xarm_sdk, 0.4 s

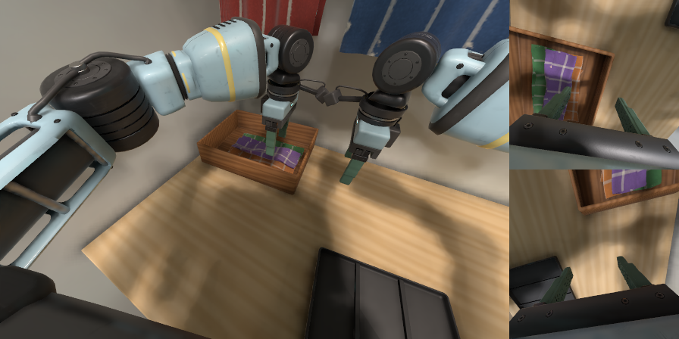R 551 -130 162, 2 3 -100, 97 -23 1, 82. L 614 41 159, -2 1 -100, -97 24 2, 81. Base. Head 12 45. Camera 215 17 446, 69 15 -71, 21 -98 0
right.set_servo_cartesian([551.2, -130.5, 162.4, 179.5, -1.6, 76.5])
right.set_gripper_position(630)
left.set_servo_cartesian([614.2, 41.5, 158.8, 179.0, 0.4, -103.7])
left.set_gripper_position(628)
base.move(0.0, 0.0, 0.0)
head.move(12.1, 44.9)

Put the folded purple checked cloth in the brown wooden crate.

right.set_servo_cartesian([498.9, -187.2, 178.0, 180.4, 0.2, 75.5])
right.set_gripper_position(746)
left.set_servo_cartesian([564.1, -12.0, 174.9, 177.6, -1.1, -104.6])
left.set_gripper_position(744)
base.move(0.0, -0.1, 0.0)
head.move(12.0, 45.0)
